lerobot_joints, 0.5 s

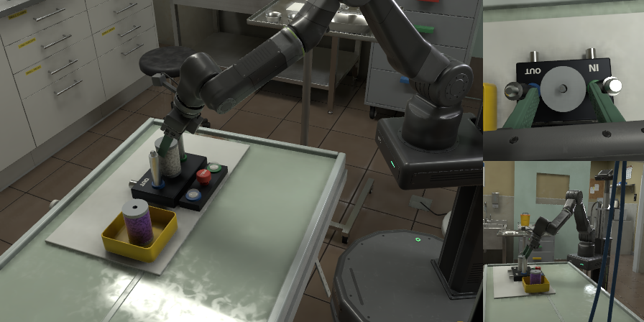R joints -20 53 62 -27 48 59, 767 121 128, 42 -20 -88, -41 -91 1, 65. Torso joints 455. Camera 633 1154 783, -3 -82 -57, -100 6 -4
{"j1.pos": -20.3, "j2.pos": 52.8, "j3.pos": 62.4, "j4.pos": -26.9, "j5.pos": 47.6, "j6.pos": 59.5, "grip.pos": 59, "t1.pos": 454.8}

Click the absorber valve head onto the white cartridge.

{"j1.pos": -25.6, "j2.pos": 44.2, "j3.pos": 75.1, "j4.pos": -31.2, "j5.pos": 45.6, "j6.pos": 68.8, "grip.pos": 54, "t1.pos": 454.8}
